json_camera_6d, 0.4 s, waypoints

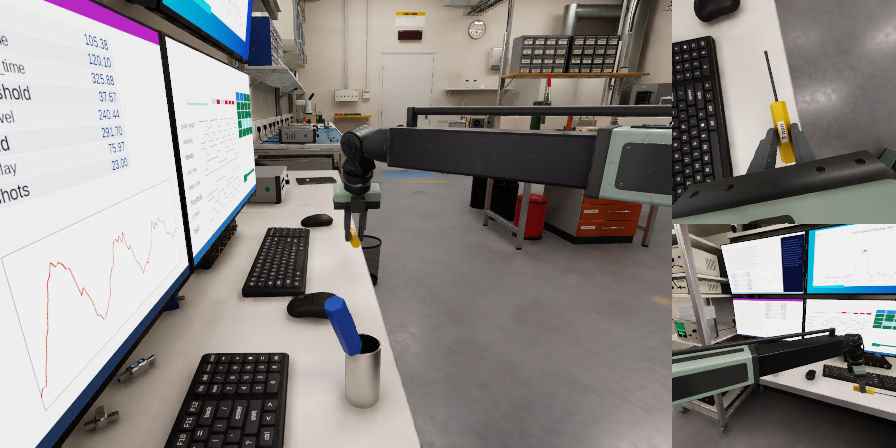R 47 29 977, -2 81 59, 100 -2 6, 23. Camera 387, -1 -96 -29
{"arm": {"position": [0.047, 0.029, 0.977], "rotation": [-0.065, -0.592, 0.804, 0.998, -0.024, 0.063], "gripper": 0.023}}

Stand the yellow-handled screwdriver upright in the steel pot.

{"arm": {"position": [0.037, 0.025, 0.962], "rotation": [-0.033, -0.628, 0.777, 0.981, 0.128, 0.145], "gripper": 0.000}}
